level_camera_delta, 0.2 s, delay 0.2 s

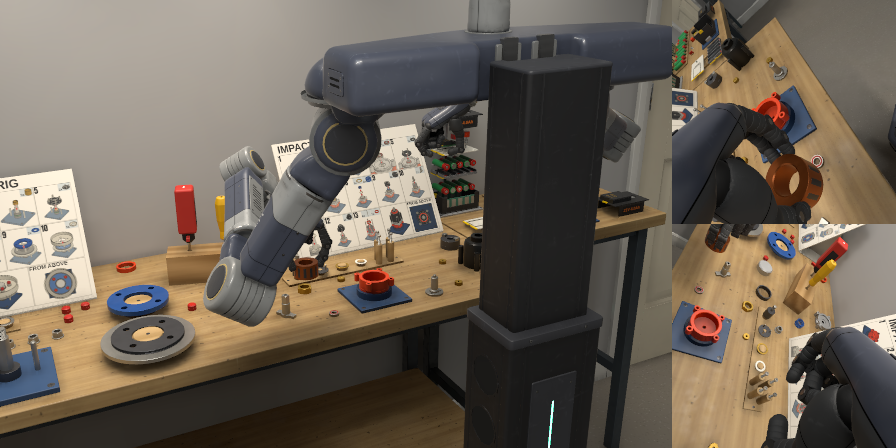R 223 467 1631, 1 100 0, -99 1 -12, 19, tips 17 23 106, 17 70 108, 6 44 75, -10 40 66, -21 39 59. L -74 606 1382, 0 100 0, -90 0 -43, 42, tips 15 -17 124, 23 -74 125, 6 -75 125, -10 -41 57, -21 -40 52. Base. Camera 743, -1 36 93, 100 2 0

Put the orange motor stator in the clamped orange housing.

R501500500500500500501t500499500i500500500m500500500r500500500l500500500 L577500561500468500485t501486497i499507499m500506498r500499499l500499499 B500500500
